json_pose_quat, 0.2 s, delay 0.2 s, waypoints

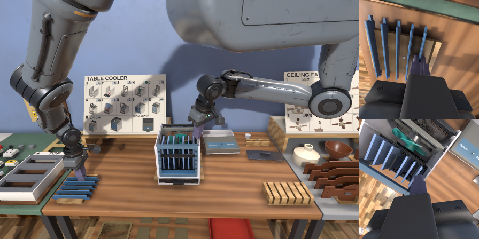R 305 -24 205, 24 9 -97, 36 -93 0, 0. L 451 436 27, 0 0 -100, 92 -40 0, 3. Base. Camera -309 277 608, 84 -32 -44, -36 -93 -3
{"right": {"position": [0.305, -0.024, 0.205], "rotation": [0.024, -0.974, -0.183, -0.129], "gripper": 0.000}, "left": {"position": [0.451, 0.436, 0.027], "rotation": [0.002, -0.837, -0.547, 0.001], "gripper": 0.003}, "base": [0.000, 0.000, 0.000]}

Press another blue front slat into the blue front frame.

{"right": {"position": [0.304, -0.026, 0.198], "rotation": [0.024, -0.974, -0.183, -0.128]}, "left": {"position": [0.449, 0.431, 0.047], "rotation": [0.003, -0.837, -0.547, 0.001], "gripper": 0.000}}
